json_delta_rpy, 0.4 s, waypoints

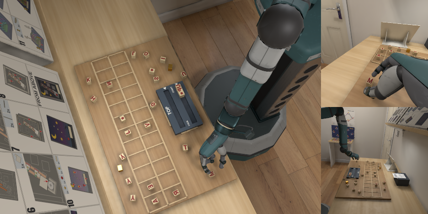R 459 362 62, 0 60 -80, 100 0 -1, 19, tips 15 23 125, 15 71 126, 7 43 74. Base. Camera 753 526 1206, -17 -35 -92, -92 38 2

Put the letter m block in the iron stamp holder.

{"arm": {"position": {"x": 9.2, "y": 5.5, "z": -3.8}, "grip": 0.21, "thumb": {"thumb_x": 0.1, "thumb_y": -0.5, "thumb_z": 0.1}, "index": {"index_x": -0.8, "index_y": -0.5, "index_z": -0.7}, "middle": {"middle_x": 0.0, "middle_y": 0.1, "middle_z": -0.7}}, "base": {"forward": 0.1, "left": 0.0, "turn_left": 0.0}}
